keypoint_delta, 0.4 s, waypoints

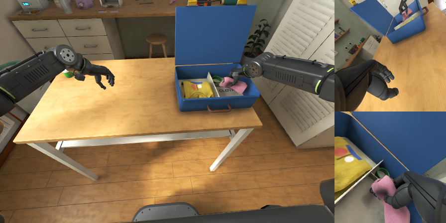R 325 470 550, 0 100 2, -7 -2 100, 6, tips 13 32 103, 17 51 105, 4 50 104, -11 47 103, -23 47 92. L -273 430 491, 0 100 0, -73 0 -68, 22, tips 12 -22 105, 18 -56 106, 3 -56 105, -11 -57 102, -23 -59 92. Base. Camera 541, 0 79 62, 100 0 0

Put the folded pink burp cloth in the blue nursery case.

R498518501499500505500500493t501508497i500493498m500498499r500499499l500501500 L500500500500500500500500500t500500500i500501500m500500500r500500500l500501500 B500500500
